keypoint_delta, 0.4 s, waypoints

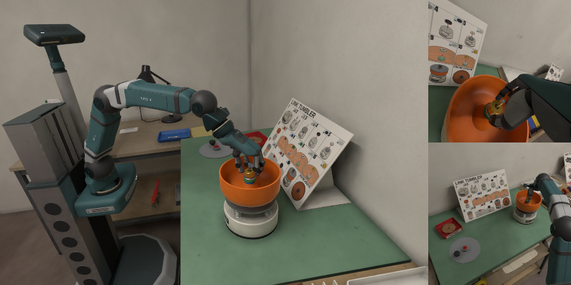R 73 385 580, 7 99 10, 83 0 -56, 19, tips 11 24 124, 19 71 125, 7 45 69. Camera 575, -4 44 90, 100 8 0

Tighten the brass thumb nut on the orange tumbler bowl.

R500500500516500489484500510t493517500i509485498m500500500
